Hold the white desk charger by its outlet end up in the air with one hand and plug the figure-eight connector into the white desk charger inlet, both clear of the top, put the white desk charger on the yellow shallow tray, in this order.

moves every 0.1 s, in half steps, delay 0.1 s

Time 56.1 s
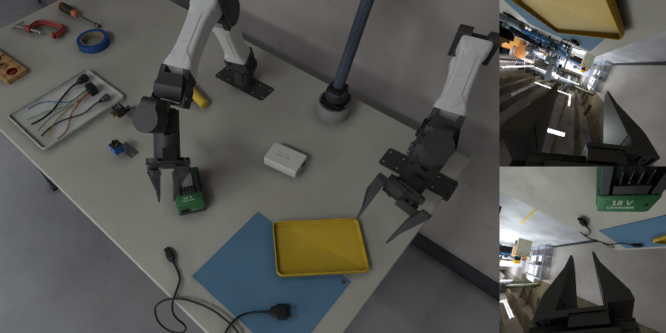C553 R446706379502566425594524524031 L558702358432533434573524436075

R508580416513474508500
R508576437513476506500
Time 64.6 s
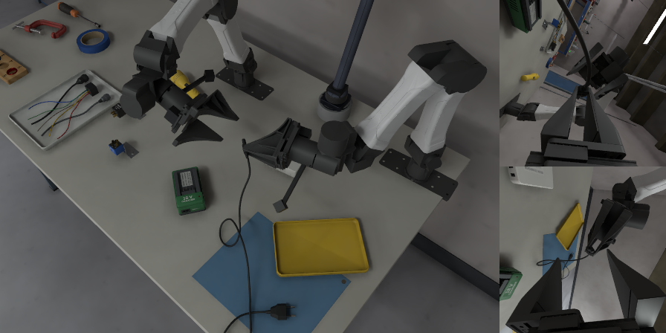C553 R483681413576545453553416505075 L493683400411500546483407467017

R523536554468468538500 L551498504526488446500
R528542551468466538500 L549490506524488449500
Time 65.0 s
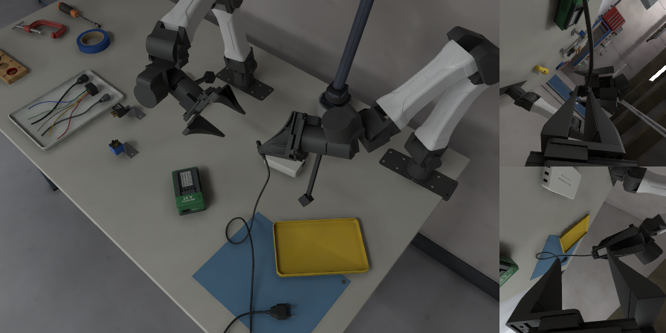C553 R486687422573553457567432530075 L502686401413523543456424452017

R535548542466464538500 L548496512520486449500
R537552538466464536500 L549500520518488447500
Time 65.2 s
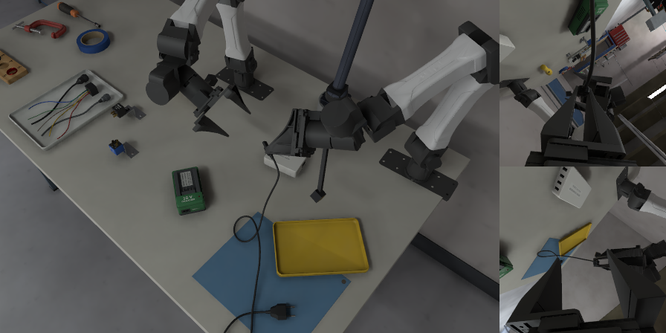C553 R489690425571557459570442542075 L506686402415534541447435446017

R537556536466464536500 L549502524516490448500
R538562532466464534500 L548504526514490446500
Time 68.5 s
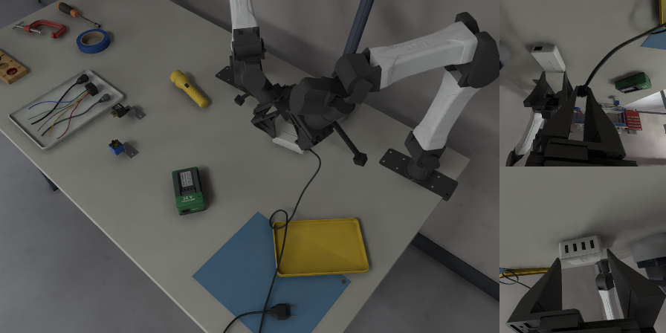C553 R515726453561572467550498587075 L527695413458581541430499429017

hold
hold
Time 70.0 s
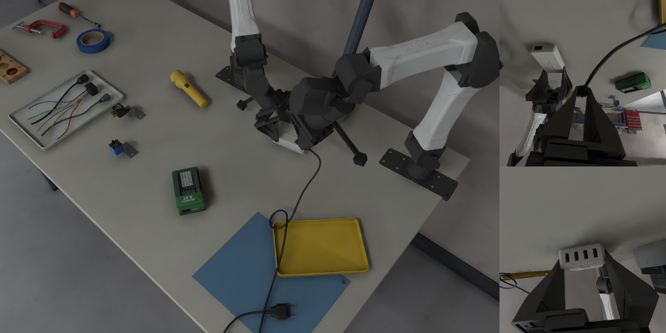C553 R516728451561571466550498587065 L527695413458581541430499429017

R488418485498504498500
R481388462490508497500
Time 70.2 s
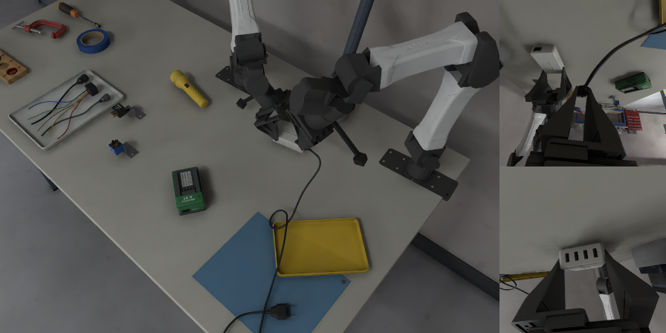C553 R516727453561573468550495586065 L527695413458581541430499429017

R466376440485514496500
R451382429483520496500
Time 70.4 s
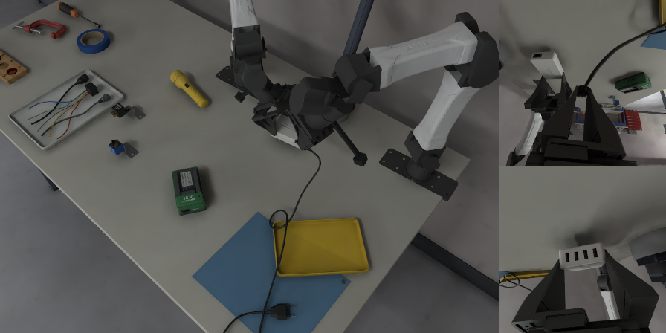C553 R514721452560573468552495585065 L527695413458581541430499429017

R439400427486522498500
R435418429488524497500
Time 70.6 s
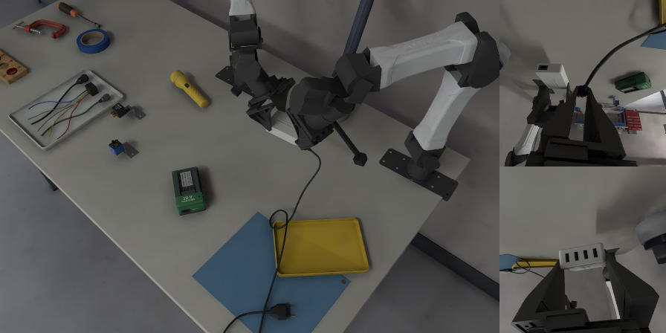C553 R510712447558572462557497582065 L527695413458581541430499429017

R442436437492520497500
R453448447492516497500
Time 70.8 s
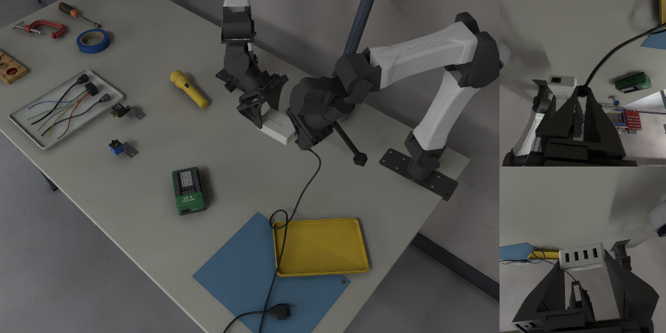C553 R504706442554572457564499577065 L527695413458581541430499429017

R471460461
hold
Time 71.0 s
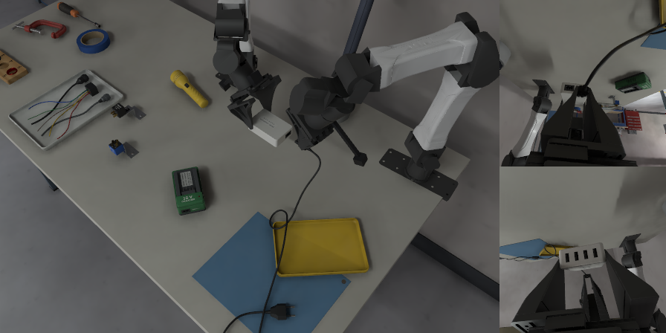C553 R500703439552572454567499574065 L527695413458581541430499429017

hold
R502482486492498497500
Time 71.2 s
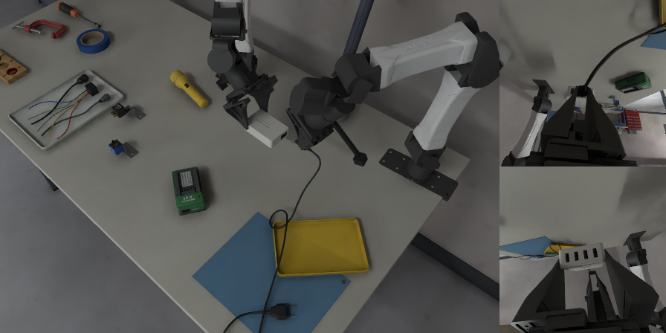C553 R497701437551572452570499572065 L527695413458581541430499429017

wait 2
L492510513504500498500
L485520526505500495500
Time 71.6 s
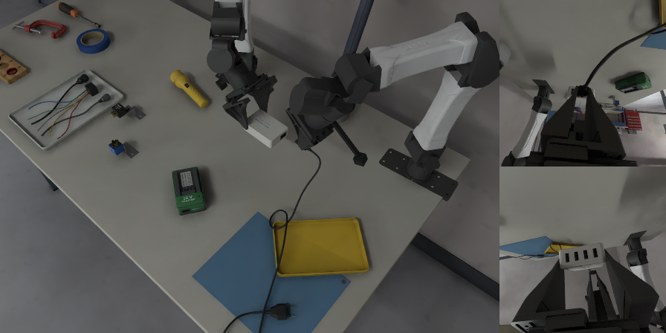C553 R497701437550572452570499572065 L527695413458581541430499429017

L478528537509502495500
L479534541509502495500
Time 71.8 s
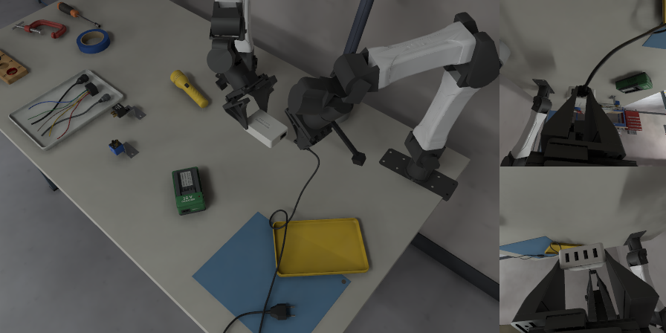C553 R497701437550572452570499572065 L525695414458581542430500429017

L483536538509502495500
L486532532509502495500
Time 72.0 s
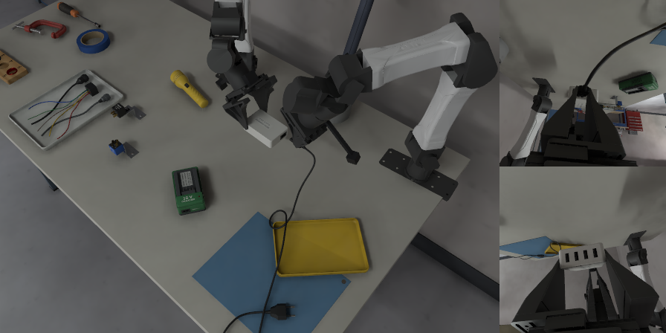C553 R497701437550572452570499572065 L524697416459580543429502429017

L491524523507502495500
hold
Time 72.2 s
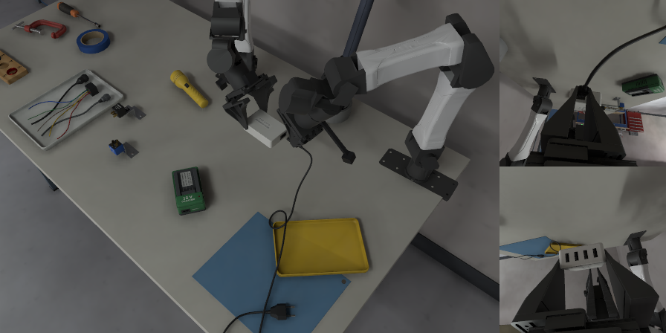C553 R497701437550572452570499572065 L522700420460580545429504430017

hold
hold
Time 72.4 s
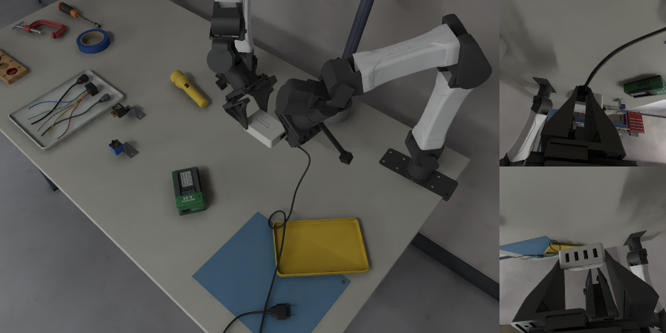C553 R497701437550572452570499572065 L521701420460579546429505430017

hold
L497502508504500500500
L493496507502500502500
L491496507500498502500
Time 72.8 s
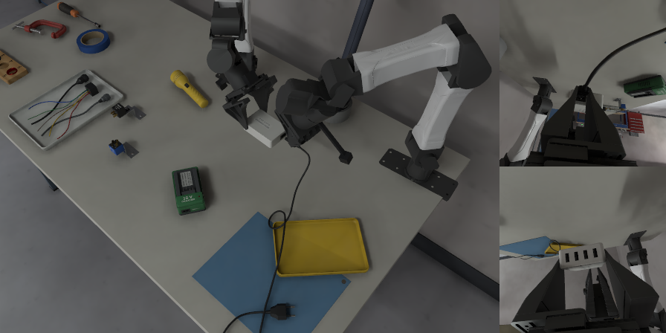C553 R497701437550572452570499572065 L521700420460579546429505430017

L489498509498498502500
L487498510496498502500
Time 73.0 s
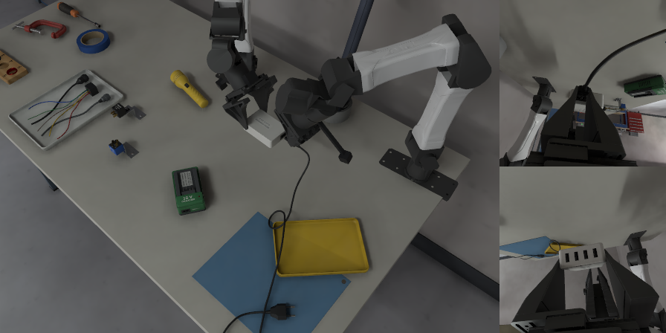C553 R497701437550572452570499572065 L521700421460579546429505429017

L489498509
L489498509498498502500
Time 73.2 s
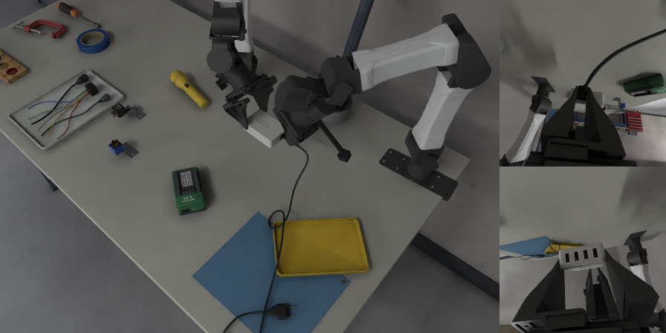C553 R497701437550572452570499572065 L520700422459579545430504429017

L489498509
L489498509498498504500
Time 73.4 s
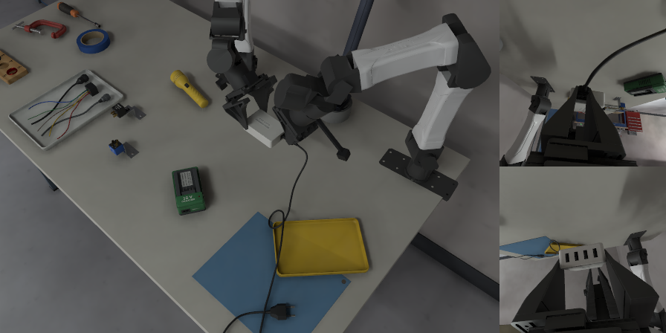C553 R497701437550572452570499572065 L520700422459579544430503429017

R504480485 L487496512
R509474477487496494500 L480490517501502510500
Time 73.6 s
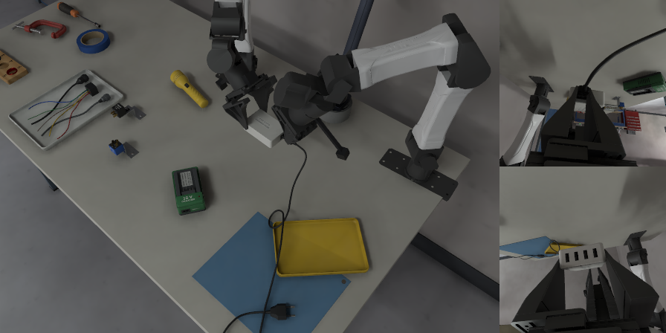C553 R497701437551572452570499572065 L519700422458580543431503428017

R516466468481494492500 L468480522506506515500
R523454457474490489500 L455470530509510525500
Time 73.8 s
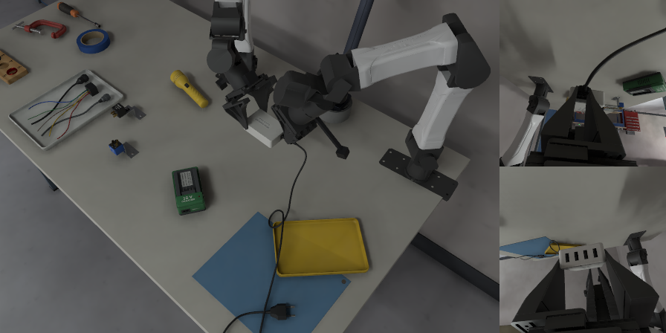C553 R498701437551572452570499572065 L519700423458580543431503428017

R528446448468488486500 L444460539512514531500
R528444448468488486500 L442458539512514531500
L444460539512514531500
L444460539
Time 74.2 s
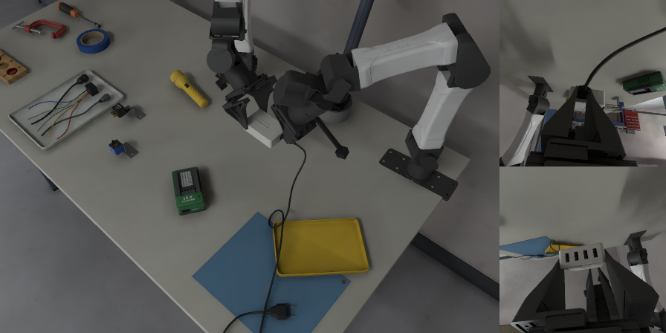C553 R498701437551571452569499572065 L518700423457579544431502428017

hold
R532442446466486486500 L441456542514516533500
R546424434455480481500 L425438560521522544500
R563404420443472475500 L405416580529530557500
R579382408432464470500 L389392598535538570500
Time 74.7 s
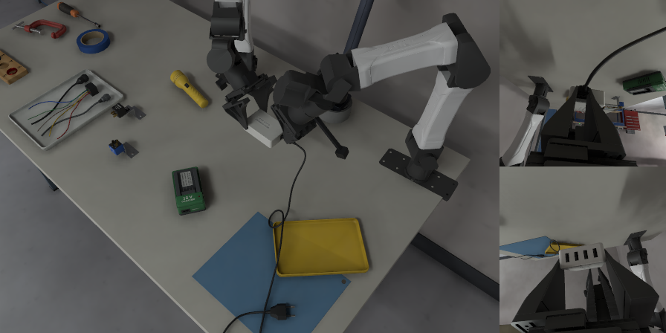C553 R498701437551571452569499572065 L518700423457579544431502428017

R594360398421458465500 L375368618540548582500
R609338390409450461500 L363344636544556595500
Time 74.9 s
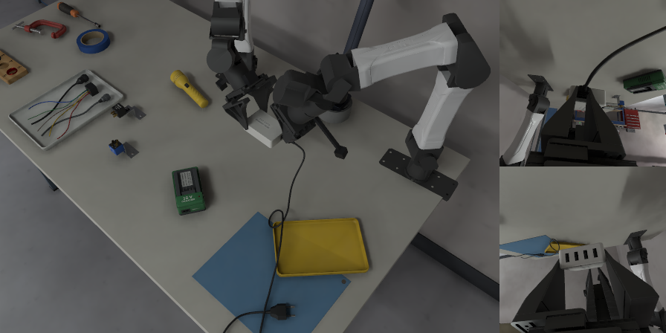C553 R498700436552570451569499572065 L518699424456578545430502428017

R625314384398442458500 L354318655549566607500
R639290380388434453500 L348290674555576618500
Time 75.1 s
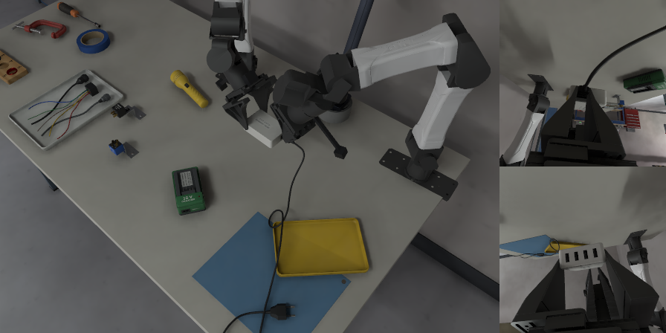C553 R499700436552569451569499572065 L517699424456577545430502429017

R651272381379426450500 L346268690558584628500
R653268381377424451500 L346264692558586630500
R653268381
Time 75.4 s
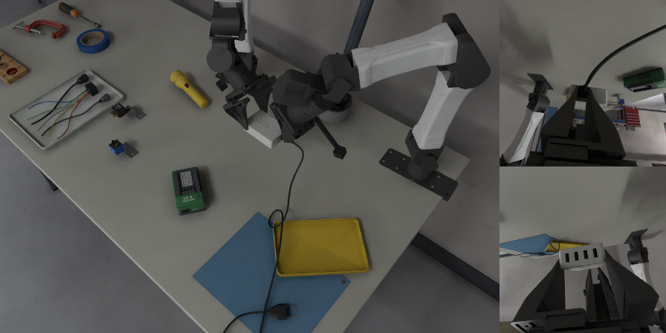C553 R499699435553568450569500572065 L516698425455576546430501429017

L348264690
R647276383381426452500 L351272683556582626500
R622314390400440460500 L362316654547568607500
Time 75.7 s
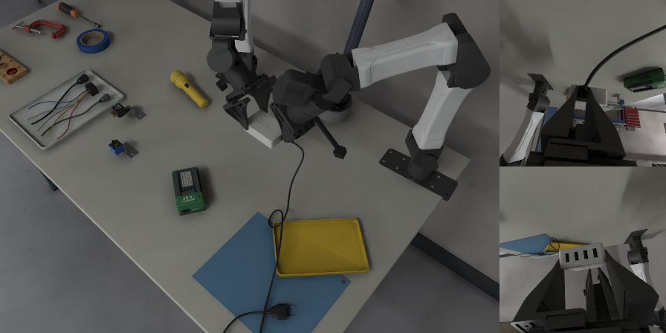C553 R499699435553568450569500573065 L516698425455576546430502429017

R595360404421456467500 L379366617536550582500
R567402425443470477500 L409414582525532555500
R538444451464482486500 L443456545514518531500
R512480482488494497500 L487492512502504504500
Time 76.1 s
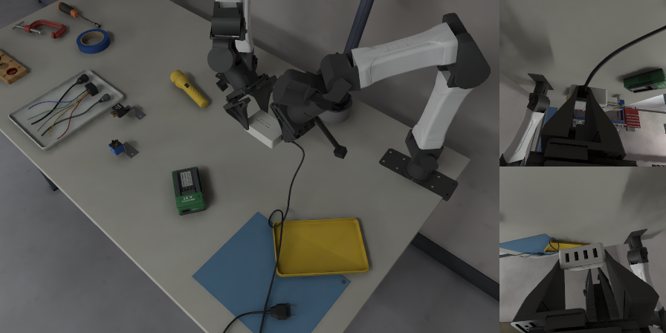C553 R499700436552570451569500573065 L517699424456578545430502429017

R489510511507504505500 L528518482494494483500
R486514518509506507500 L536522478491492479500
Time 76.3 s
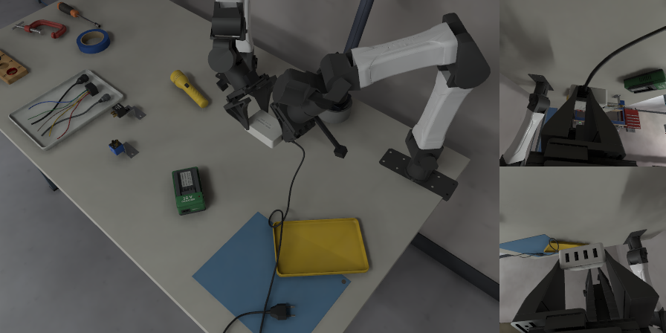C553 R499701436552571451569500573065 L518700424457579544430502428017

R486512518509506505500 L534520478
R490512517
hold
R492510515 L531518488
R500500502500500500500 L514508498499498490500
R507488491494498497500 L497498508504502500519
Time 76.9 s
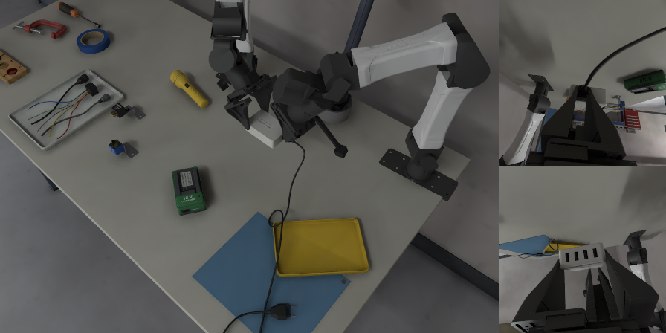C553 R498701436551571452569499572065 L518700423457580543431502428017

R508486487492496497500 L495496509504502502500
L495498505
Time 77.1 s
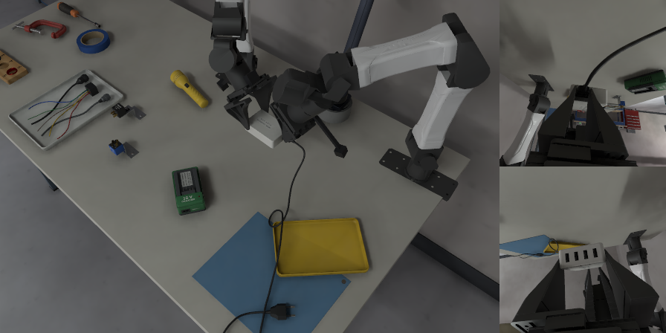C553 R499701436551571452569500572065 L518700424457579544430503428032

R507486489492498497500
L498496500
L509474489
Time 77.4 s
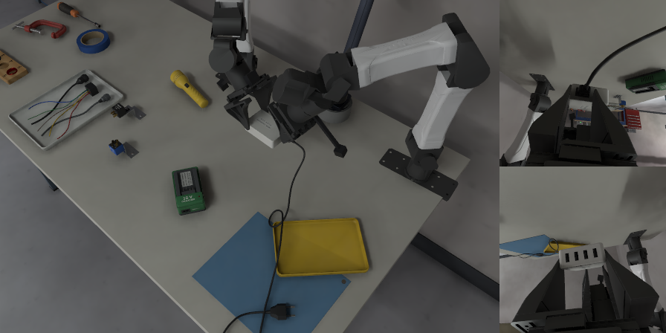C553 R499701436551571452569499572065 L518700424457579545430503428036

L523450477500500500500
L543432452500492500500
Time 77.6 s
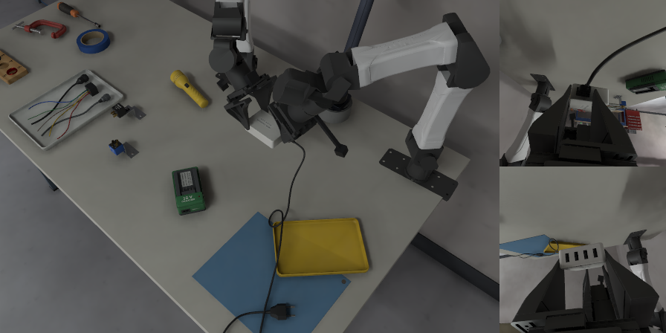C553 R499701436551571452569499572065 L519699423458579545430504428036

R508488483 L560426430498482502500
R515492462492496497500 L576440410498470502500
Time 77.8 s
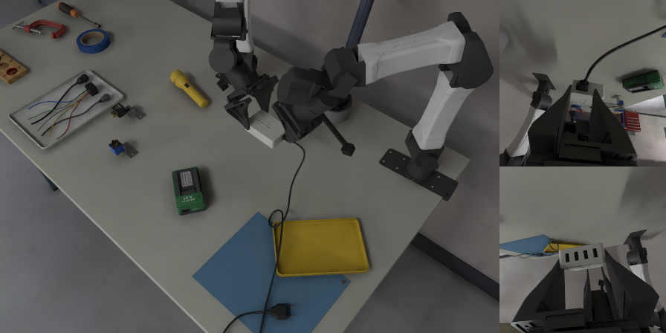C553 R499701436551571452569499572065 L523694419458580543432504427036

R528496436 L585460401498464502500
R541498404492494497500 L588474397498460500500
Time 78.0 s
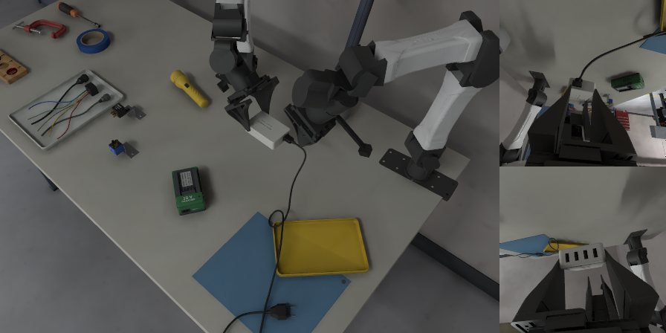C553 R500702435552571452569499573065 L529689411454580538439503421036

R548494381 L592486398500458498500
R552492367 L595492402502458496500
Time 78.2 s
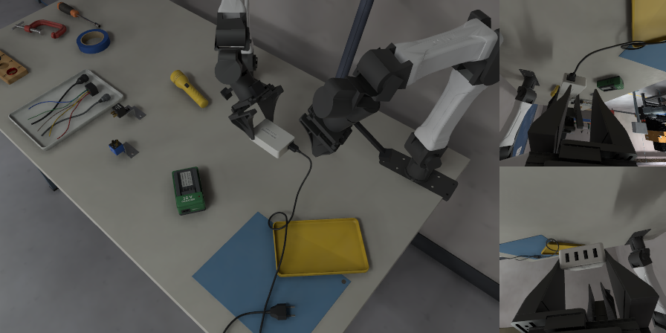C553 R503703428552571454568498573065 L535687401449580531450502414036

R554494364488496497500 L595494400502458496500
R556498364488494497500 L595494402502458496500
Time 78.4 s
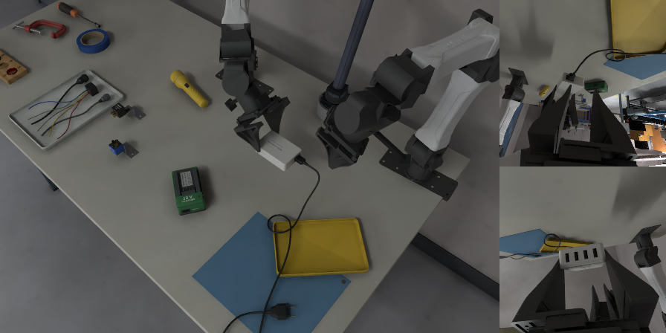C553 R505704421553571453568499574065 L541686394447581526458502409036

R556500366 L595492404500458496500
R556504366490494499500 L595486402500456498500
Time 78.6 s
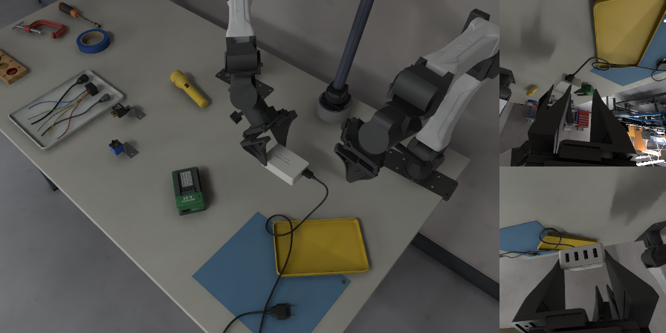C553 R510706409553571453566499575065 L550687383445582518473503404036

R556508364 L592480398498456500500
R554514366490494497500 L590482396498458500500
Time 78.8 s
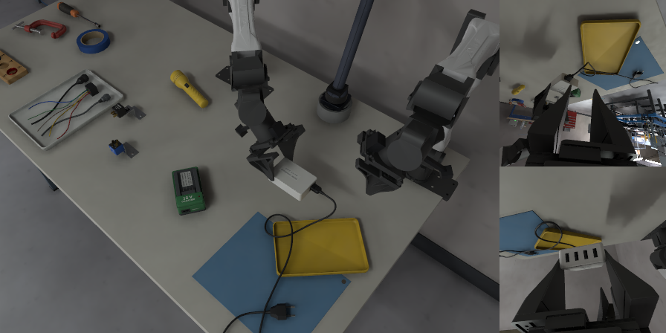C553 R514708399554571454565500576065 L558686374444583510486502401036

R553518373 L590486396498458498500
R550522381492496497500 L588488399500458498500
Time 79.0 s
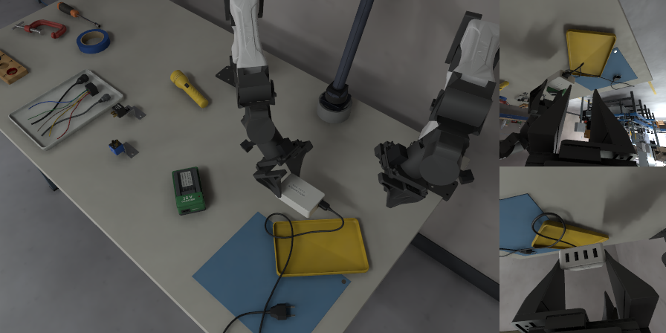C553 R518710389554571454565500576065 L566684365444583502499501400036

R549522391494496499500 L587486401500458498500
R543518408 L580488410500462498500
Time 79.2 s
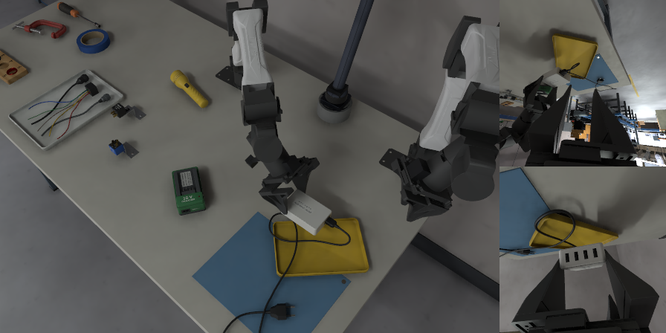C553 R521713380554570454564500577065 L573684357445583494511501401036

R537510423496496497500 L571490421500468498500
R526500448 L550496448500480498500
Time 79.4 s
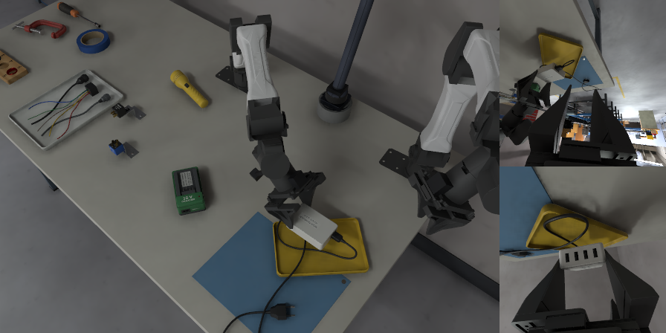C553 R524716373554571455563500577065 L579682349446583488522500403036

R518490468494498497500
L513500490500496498500
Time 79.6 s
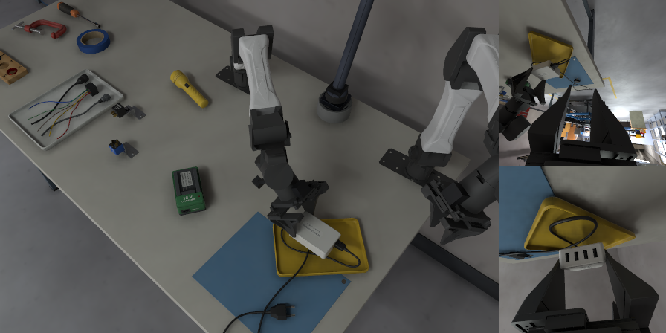C553 R525718370554571456563500577065 L583682345447583485528500404036

hold
hold
